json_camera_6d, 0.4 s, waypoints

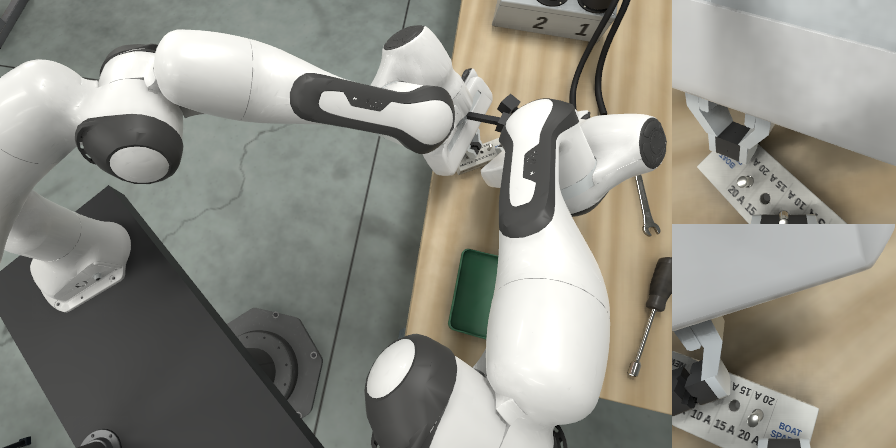R 346 -156 777, -30 -16 94, 76 -64 13, 0. L 282 -156 775, 62 52 59, -49 84 -22, 5. Camera 756, -8 -30 -95
{"right": {"position": [0.346, -0.156, 0.777], "rotation": [-0.578, -0.752, -0.316, 0.759, -0.638, 0.130], "gripper": 0.000}, "left": {"position": [0.282, -0.156, 0.775], "rotation": [0.611, 0.150, -0.778, -0.493, 0.841, -0.225], "gripper": 0.005}}

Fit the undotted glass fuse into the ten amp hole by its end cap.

{"right": {"position": [0.346, -0.154, 0.782], "rotation": [-0.578, -0.753, -0.315, 0.759, -0.638, 0.132], "gripper": 0.000}, "left": {"position": [0.282, -0.155, 0.777], "rotation": [0.613, 0.149, -0.776, -0.491, 0.841, -0.226], "gripper": 0.018}}
